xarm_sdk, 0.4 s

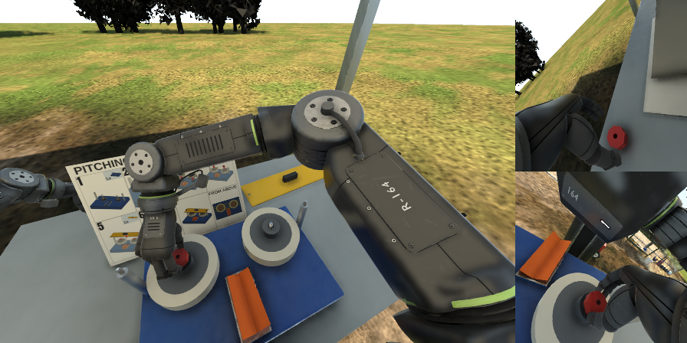R 308 136 172, 0 -1 -100, -100 7 0, 29, tips 12 19 104, 20 60 105, 5 60 105, -8 34 53, -18 33 48. L 591 499 56, 0 0 -100, -89 46 0, 61, tips 12 -3 105, 20 -76 105, 5 -76 105, -8 -34 56, -18 -33 50. Base. Camera 137 -7 541, 74 -10 -66, -13 -99 0
right.set_servo_cartesian([307.7, 135.9, 171.7, -180.0, -0.4, -94.2])
right.set_gripper_position(304)
right.move_thumb(12.3, 18.6, 104.3)
right.move_index(20.0, 59.9, 105.1)
right.move_middle(5.4, 60.3, 104.7)
right.move_ring(-8.1, 33.7, 53.0)
right.move_little(-17.8, 33.2, 47.7)
left.set_servo_cartesian([591.0, 498.7, 55.8, 180.0, -0.2, -117.1])
left.set_gripper_position(642)
left.move_thumb(12.4, -2.5, 104.5)
left.move_index(19.7, -75.9, 105.4)
left.move_middle(5.1, -76.1, 105.5)
left.move_ring(-8.5, -33.6, 55.9)
left.move_little(-18.0, -32.9, 49.9)
base.move(0.0, 0.0, 0.0)

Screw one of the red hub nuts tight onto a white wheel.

right.set_servo_cartesian([307.8, 135.1, 172.2, -179.9, -0.3, -146.6])
right.set_gripper_position(144)
right.move_thumb(15.7, 47.7, 94.3)
right.move_index(17.7, 43.5, 101.3)
right.move_middle(5.1, 46.6, 99.5)
right.move_ring(-8.1, 33.6, 50.1)
right.move_little(-16.8, 34.2, 45.0)
left.set_servo_cartesian([591.3, 497.7, 56.1, 180.0, -0.2, -117.1])
left.move_thumb(12.6, -2.4, 104.5)
left.move_index(19.6, -75.4, 105.3)
left.move_middle(5.2, -76.3, 105.5)
left.move_little(-17.8, -32.9, 50.0)
base.move(-0.1, 0.0, 0.0)
